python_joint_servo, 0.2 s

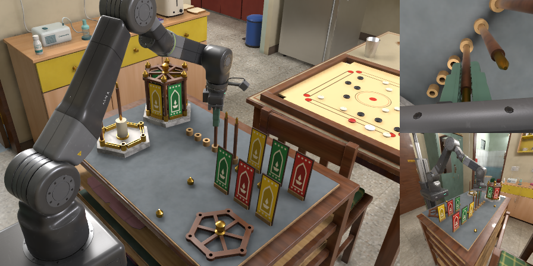R joints -13 52 65 0 62 63, 669 72 132, 0 0 -100, -77 -64 0, 11. Torso joints 505. Base. Camera -136 -717 830, 57 61 -55, 74 -68 0
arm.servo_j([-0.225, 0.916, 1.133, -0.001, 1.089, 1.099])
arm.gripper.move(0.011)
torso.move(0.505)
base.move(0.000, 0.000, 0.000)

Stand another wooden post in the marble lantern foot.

arm.servo_j([-0.225, 0.910, 1.131, -0.001, 1.097, 1.099])
arm.gripper.move(0.000)
